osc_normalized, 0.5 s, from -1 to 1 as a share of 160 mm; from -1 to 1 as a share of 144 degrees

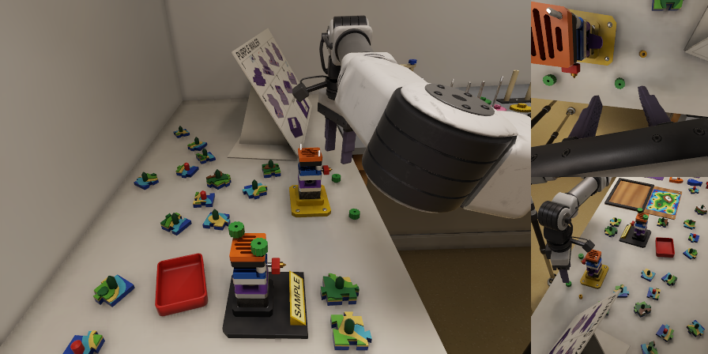R 557 -377 78, 1 -1 -100, 27 -96 1, 54. Base. Camera 740 219 386, -4 -86 -51, -100 8 -5

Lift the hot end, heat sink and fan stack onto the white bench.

[0.222, 0.194, 0.469, -0.001, 0.000, -0.071, 0.02, 0.000, 0.000, 0.000]
